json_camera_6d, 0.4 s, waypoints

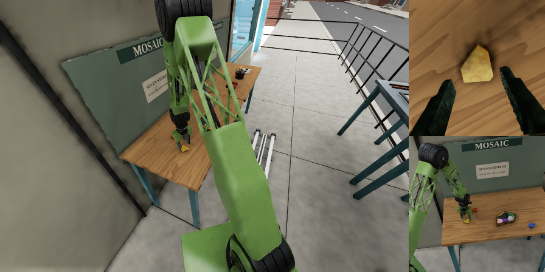R -130 62 966, 0 72 70, 73 -48 49, 59. Base. Head -14 44. Camera 1610, 0 -72 -70
{"arm": {"position": [-0.130, 0.062, 0.966], "rotation": [-0.681, -0.508, 0.527, 0.732, -0.475, 0.488], "gripper": 0.059}, "base": [0.000, 0.000, 0.000], "head": [-0.243, 0.769]}

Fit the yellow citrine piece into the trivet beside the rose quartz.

{"arm": {"position": [-0.134, 0.081, 0.993], "rotation": [-0.674, -0.514, 0.530, 0.738, -0.471, 0.483], "gripper": 0.059}, "base": [0.000, 0.000, 0.000], "head": [-0.244, 0.769]}
